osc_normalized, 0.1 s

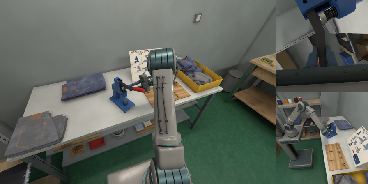R 570 -8 236, 9 97 -23, -36 -18 -92, 18. Base. Head -18 43. Camera 3 125 746, 69 -22 -69, -31 -95 0

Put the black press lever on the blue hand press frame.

[-0.002, 0.001, -0.009, 0.011, -0.016, 0.001, 1.00, 0.000, 0.000, 0.000, 0.000, 0.000]
